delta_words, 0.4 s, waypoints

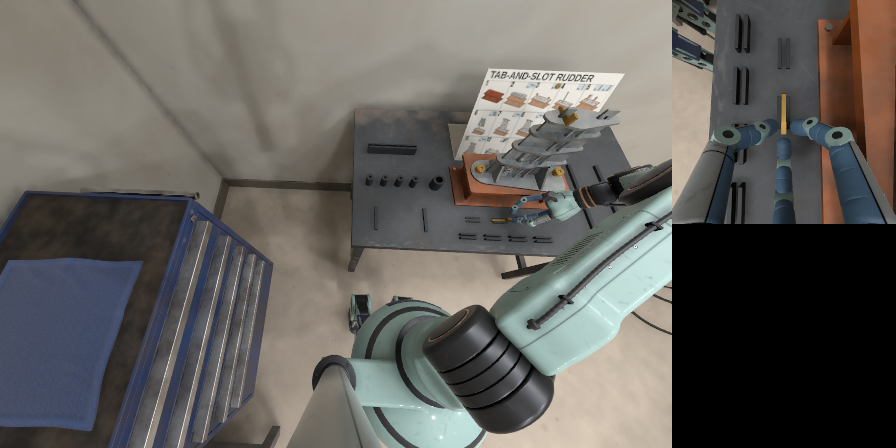R 613 695 303, -50 87 3, 47 25 85, 17, tips 0 -17 147, 14 9 147, -14 8 147. Base. Camera 1500, 0 93 37, 100 0 0

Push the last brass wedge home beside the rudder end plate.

R left 2 down 22 tipaway 0 close 1t500500500i500500500m500500500 B500500500
